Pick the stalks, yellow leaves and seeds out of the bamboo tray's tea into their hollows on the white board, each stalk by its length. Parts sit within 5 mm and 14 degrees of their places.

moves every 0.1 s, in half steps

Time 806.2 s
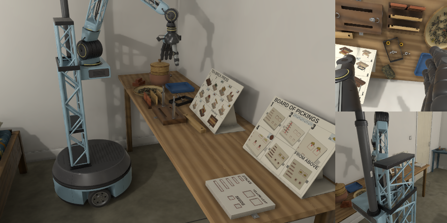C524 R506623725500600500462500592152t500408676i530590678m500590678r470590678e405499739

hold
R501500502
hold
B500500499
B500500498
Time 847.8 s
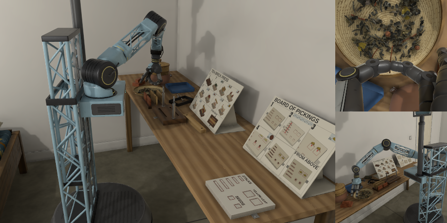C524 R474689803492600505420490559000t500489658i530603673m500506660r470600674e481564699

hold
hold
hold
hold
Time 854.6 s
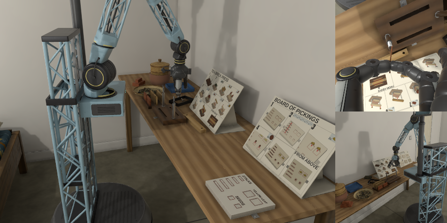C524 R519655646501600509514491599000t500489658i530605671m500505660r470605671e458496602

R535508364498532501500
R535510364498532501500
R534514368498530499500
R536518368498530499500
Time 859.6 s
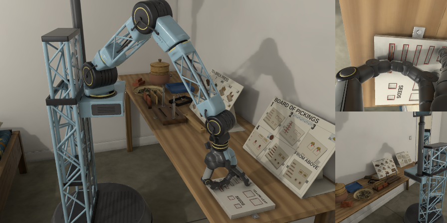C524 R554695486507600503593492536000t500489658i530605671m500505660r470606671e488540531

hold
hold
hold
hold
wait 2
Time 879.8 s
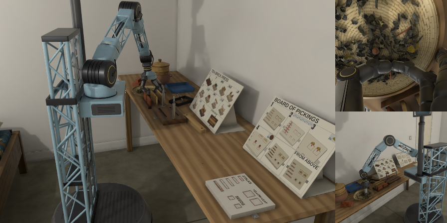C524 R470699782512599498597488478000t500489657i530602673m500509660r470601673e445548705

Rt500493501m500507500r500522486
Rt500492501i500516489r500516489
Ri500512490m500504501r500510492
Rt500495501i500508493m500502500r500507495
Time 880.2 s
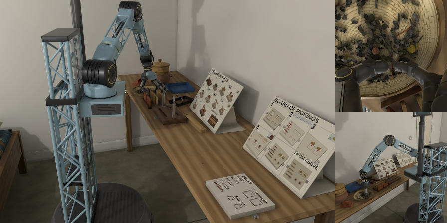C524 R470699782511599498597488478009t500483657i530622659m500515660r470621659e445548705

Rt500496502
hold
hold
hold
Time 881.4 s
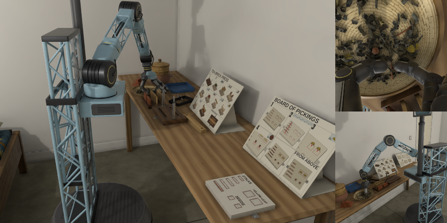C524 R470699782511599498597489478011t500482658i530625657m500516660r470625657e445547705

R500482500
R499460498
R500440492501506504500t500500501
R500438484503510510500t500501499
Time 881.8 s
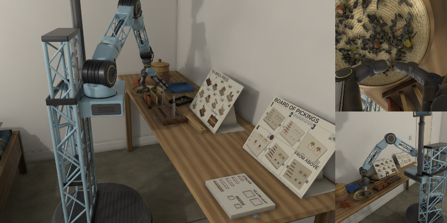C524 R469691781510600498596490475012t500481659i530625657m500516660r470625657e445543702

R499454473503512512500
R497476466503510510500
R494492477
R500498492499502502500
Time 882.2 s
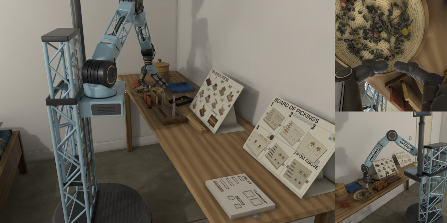C524 R468686776504600500595496470011t500481658i530625657m500516660r470625657e448536696

R500500500
hold
R501500498
R500498500
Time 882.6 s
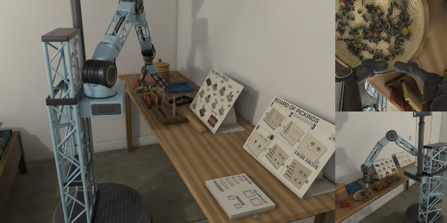C524 R469686776504600499595496470011t500481658i530625657m500516660r470625657e448537696

hold
hold
hold
hold
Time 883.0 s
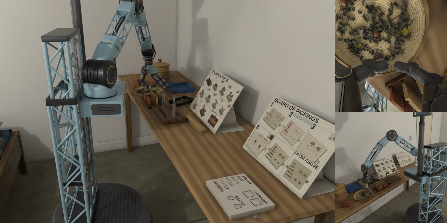C524 R468686776504600499595496470011t500482658i530625657m500516660r470625657e448537696

hold
hold
hold
R503520512500486500500t500502499m500499500
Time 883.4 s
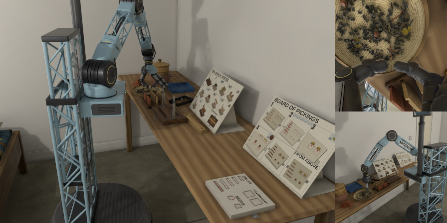C524 R469686776504600499595496470011t500482658i530625657m500516660r470625657e448537696

R506538523500474500500i500499501m500498499r500499501
R509552525500476500500t500503498i500495504m500495498r500495504
R504548515502484499500t500500499i500501500m500499500r500500499
R502536506502492499500t500502499i500499501m500497499r500499501
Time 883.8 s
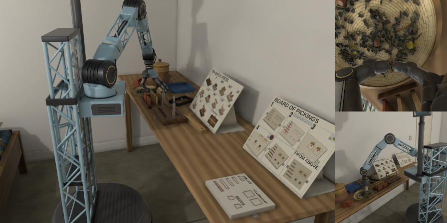C524 R470696781504600500599496486006t500483657i530623658m500513659r470622659e451544701

R502524501t500500501i500503498m500502501r500503497
R501516498
R499510498i500501499m500502501
R500508500
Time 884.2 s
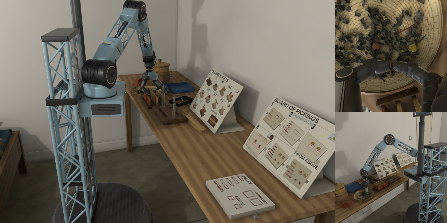C524 R470699781504600500599496486007t500484658i530624657m500514660r470624657e452547703

R500508500
hold
hold
hold
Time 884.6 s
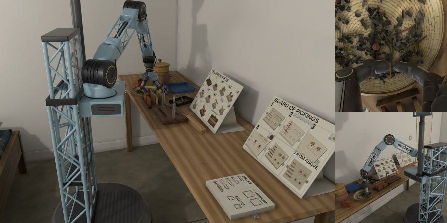C524 R470700781504600500599496486006t500484657i530625657m500514660r470624657e452547703

hold
Rm500500501
hold
Rt500499502
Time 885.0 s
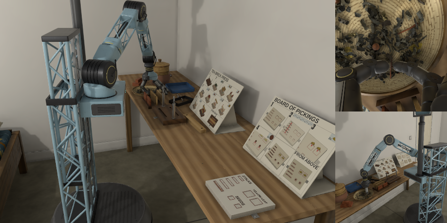C524 R470700781504600500599496486006t500484657i530625657m500514660r470624657e452547703

hold
hold
hold
hold
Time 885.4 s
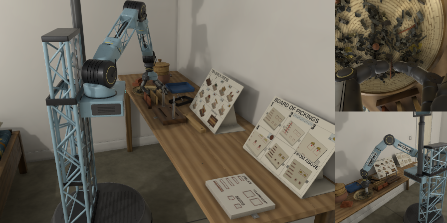C524 R470700781504600500599496486006t500484657i530625657m500514660r470624657e452547703

Rt500500501m500499500
R500506500t500504501m500495500
Rm500495500
R501506498t500504501m500495500
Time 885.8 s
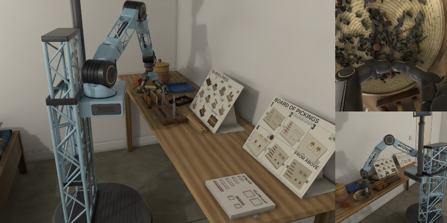C524 R470700781504600500599496486000t500487657i530625657m500510660r470624657e452547703

Rt500504501m500495500
Rm500495500
Rt500504500m500494499
R501506498t500504500m500494499
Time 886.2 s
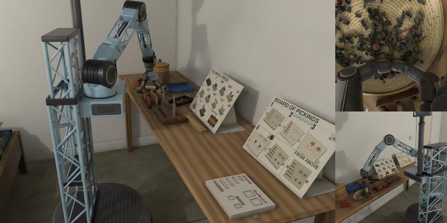C524 R470699781504600500599496486000t500489658i530625657m500508661r470624657e452547703

R501500498t500504500
R501494498t500505500
R501486498
R500478500t500502498r500500501
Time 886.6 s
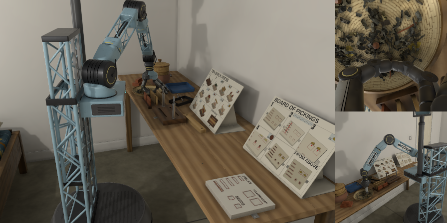C524 R470698781504600500599496486000t500491660i530625657m500507662r470625656e452546702

R498466501t500503496i500497503m500493495r500498502e505482486
R499458502i500493506r500494505
R496460509i500493506r500493506
R491468519i500494505r500497502
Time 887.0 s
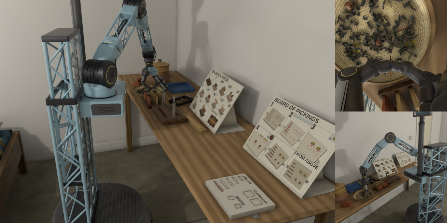C524 R469690782504600500599496486000t500490659i530618662m500506661r470615665e452542699

R492484515i500494504
hold
Ri500496502r500504497
Ri500496503r500504497
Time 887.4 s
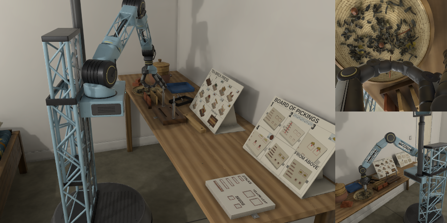C524 R469689783504600500599496486000t500490659i530612666m500506661r470612667e451542699

R500500500
hold
hold
hold
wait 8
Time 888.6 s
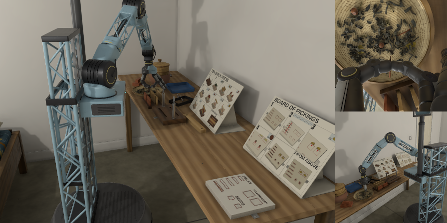C524 R469689783504600500599496486000t500490659i530610669m500506661r470613667e451542700

hold
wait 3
R504480491
R510462476i500499501
R520450453500498500500i500498501r500502499
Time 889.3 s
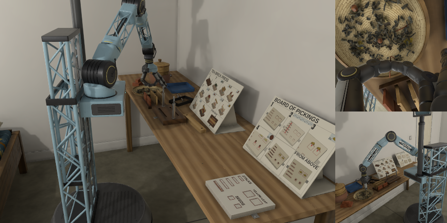C524 R470684780504600500599496486000t500490659i530609669m500506661r470613667e451539697

R530452429r500501499
R539452408500496500500i500498501r500499500
R547450392i500496502r500498501
R550450380498496501500t500504498i500495503m500494497r500495503
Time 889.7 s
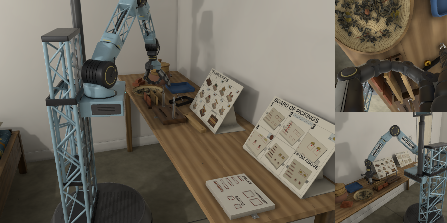C524 R478674761505600501599496488000t500490659i530605671m500506661r470612667e454525683

R551454378498496501500r500493504
R553454377498494501500i500498501
R553454377498494501500r500495503
R553454377498494501500
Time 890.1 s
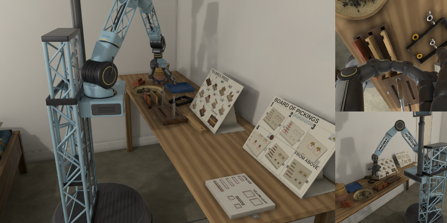C524 R489665735505600501600496492000t500490659i530602673m500506661r470605671e456512664

R553456375498496499500t500503498i500502499m500495497r500499501
R553458375498494499500
R550462374498494501500
R552468373498494501500i500501499r500500499
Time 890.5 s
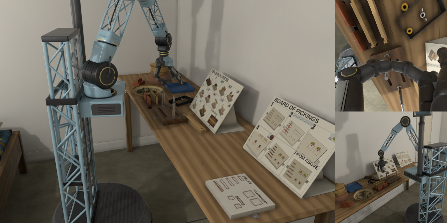C524 R499656709505600501600495496000t500490659i530604672m500506661r470604672e455503645

R552472372498494501500
R549478370498494501500
R549484370498494501500
R549490368498494499500
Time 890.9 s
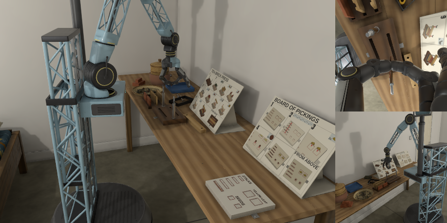C524 R509652682505600502600495501000t500490659i530604671m500506661r470604671e452497629

R549496368498494499500
R546500367498492499500
R546504367498492501500
R546506367498494501500
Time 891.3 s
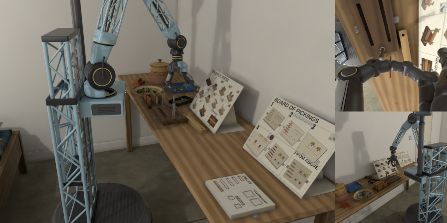C524 R519653655505600502600495507000t500490659i530604671m500506661r470604671e451495619

R544510367498494499500
R544516367499494498500
R542520368499494498500
R540524367498492499500
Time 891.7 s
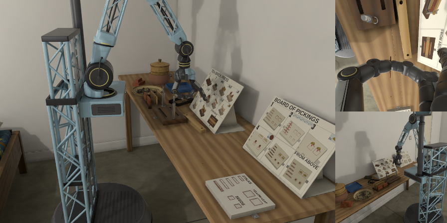C524 R527656628506600502599494511000t500490659i530604671m500506661r470604671e455495610

R538526367498492499500
R538526367500494500500
R538526367499494498500
R538526367498494499500
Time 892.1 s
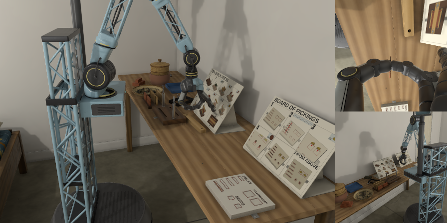C524 R535661600506600502598493517000t500490659i530604671m500506661r470604671e463498600

R534526368498494499500
R535528366499494498500e542524428
R533528364499494498500e539528423
R535526364499494498500e537530423
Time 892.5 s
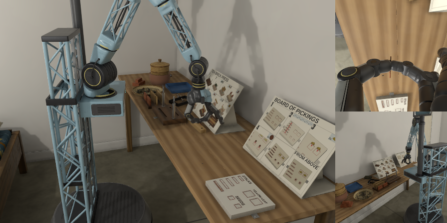C524 R542667572506600503598493521000t500490659i530604671m500506661r470604671e472503586

R533526366499494498500e535534424
R532526367498494499500e531534423
R531526365498494499500e528538422
R532526367499496498500
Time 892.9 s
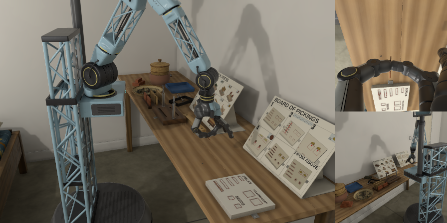C524 R548673544506600503596493526000t500490659i530604671m500506661r470604671e479510569

R529528365499496498500
R529528365499496498500
R528528368498496499500
R525530375498496499500
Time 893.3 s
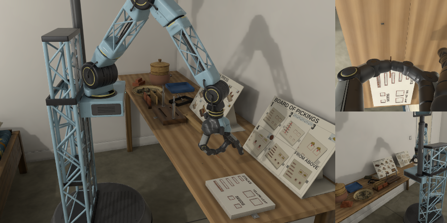C524 R554678517506600503596493529000t500490659i530604671m500506661r470604671e483520553

R524532385
R520536401499498498500
R517540420
R512544445
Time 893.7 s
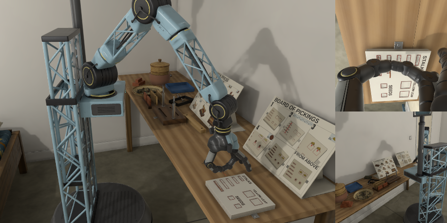C524 R558686497506600504595493530000t500490659i530604671m500506661r470604671e487532539

R508544469
R503538487
R499530498
R500520500
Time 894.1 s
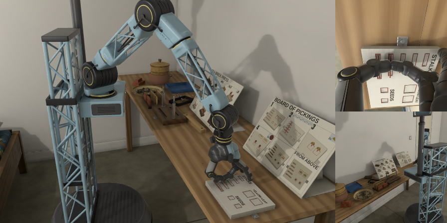C524 R558694494507600503595493530000t500490659i530604671m500506661r470604671e490538535

R501514502
hold
hold
R500500500
hold
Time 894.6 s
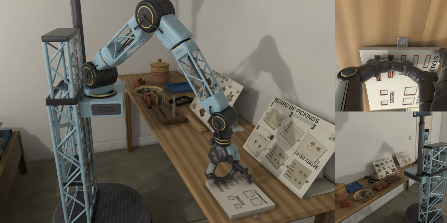C524 R558695494507600503595493530000t500490659i530605671m500506661r470604671e490539534

R500500500500498500500
hold
hold
hold
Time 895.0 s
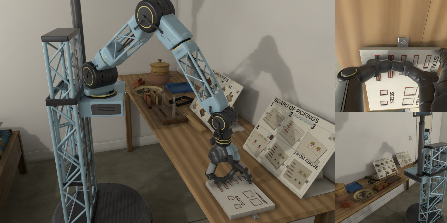C524 R558695494507600503595493531000t500490659i530605671m500506661r470604671e490539534

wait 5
Rr500501500
Rt500501499m500498498
Rt500499500m500501500r500499500
Rr500499500
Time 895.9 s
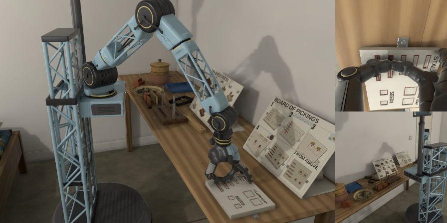C524 R558695495507600503595493531000t500490658i530605671m500506661r470605671e490539534

Rm500501500
Rt500498500m500502500
Rt500496500m500503500
Rt500492500i500504498m500507500r500503498
Rt500491499i500512493m500507499r500510494
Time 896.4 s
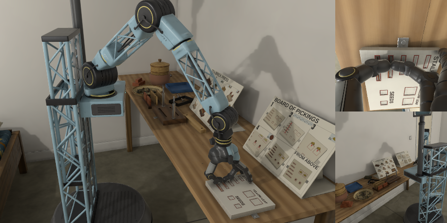C524 R558695495507600503595493531001t500486659i530605671m500510661r470605670e490539534

Rt500492499i500514491r500511493
Rt500498499i500512491m500502499r500510493
Rt500503500i500508493r500509494
Rm500499500r500507495
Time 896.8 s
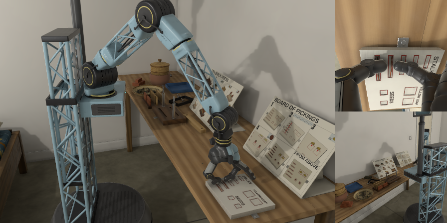C524 R558695495507600503595493531011t500480658i530621660m500515660r470619662e490539534

Ri500503497r500506496
Ri500502498
hold
hold
Rr500501498
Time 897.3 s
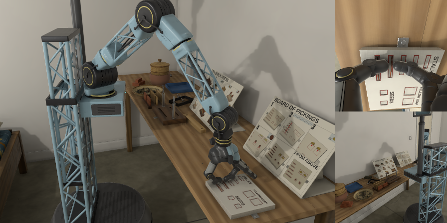C524 R558695495507600503595493531008t500483658i530624657m500514660r470623658e490539534

hold
Rr500503497
Rr500503497
Rr500503497
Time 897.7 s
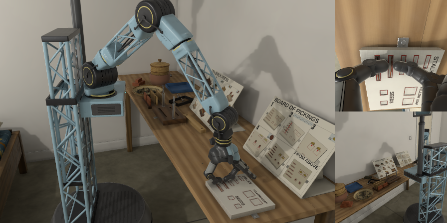C524 R558695495507600503595493531008t500483658i530624657m500514660r470621660e490539534

Rr500503497
Rr500503497
Rr500503497
hold
R499486502r500503497
R500466506r500503497
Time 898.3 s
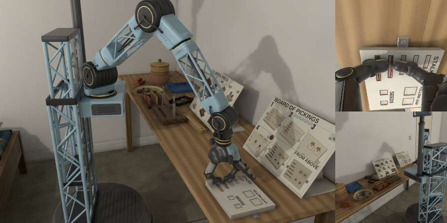C524 R558694495507600503595493531008t500483658i530624657m500514660r470617663e490538535

R496450524500498500500
R490446553500494500500
R484450583500488500500
R479454605500484500500r500506495
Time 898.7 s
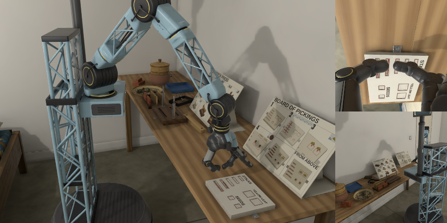C524 R556684504507600503593492535008t500483658i530624657m500514660r470616665e486529542

R477460620500482500500
R478464629500480500500
R474468630502478501500r500505496
R474470630502476501500r500505496
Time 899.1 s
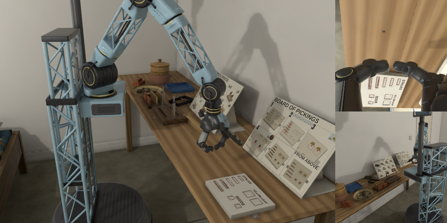C524 R552676530507600504588492548008t500483658i530624657m500514660r470619662e480517555

R472470630502474501500r500505496
R472468632500474500500r500504496
R470470631502472499500
R469470629502470501500r500503497
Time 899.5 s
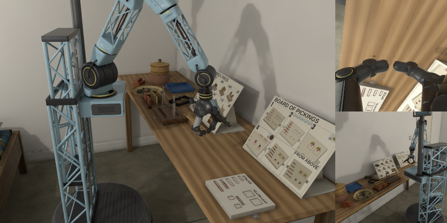C524 R546670557507600505577491563008t500483658i530624657m500514660r470622660e474508568

R467470627502470501500r500505496
R467470629502470501500
R465470630502468501500r500502498
R465470628502468501500
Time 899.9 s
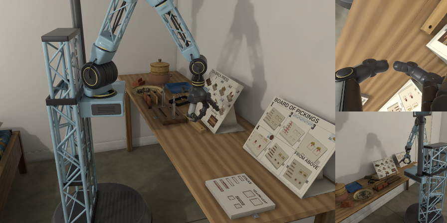C524 R539664584505600507561491579008t500483658i530624657m500514660r470625656e468502579

R465470628502466499500
R463470629502466499500
R463472629502466501500
R463474629502466501500
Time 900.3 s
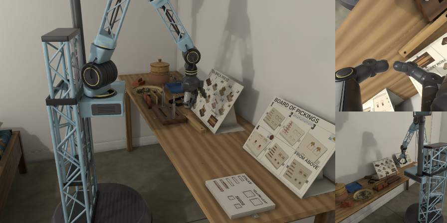C524 R532658610504600508541491591008t500483658i530624657m500514660r470625657e461497590

R461480629502464501500
R459482630502464501500
R459486630502466501500
R457490628504466501500
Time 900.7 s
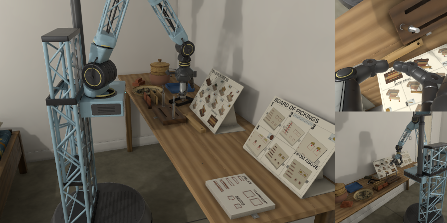C524 R523654637502600509517491598008t500483658i530624657m500514660r470625657e458496598

R455494629504464501500
R453496629502464501500
R453496629502464501500
R450498628502466501500
